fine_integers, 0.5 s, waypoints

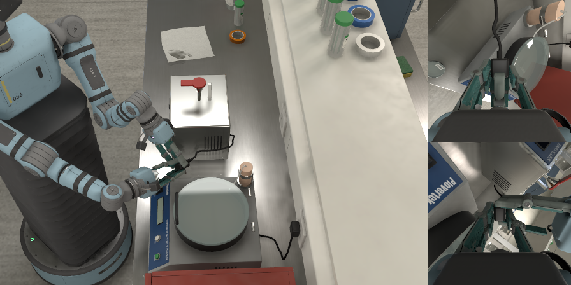R 543 176 174, 14 96 -22, -57 26 78, 23. L 536 196 183, 58 10 -81, 81 2 58, 35. Camera 1223 -424 1505, -40 45 -80, 74 68 2
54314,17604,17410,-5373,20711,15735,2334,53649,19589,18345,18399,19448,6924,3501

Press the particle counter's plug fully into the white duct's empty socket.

54248,17177,17589,-5366,20701,15751,3828,53539,19484,18404,18443,19402,6957,144
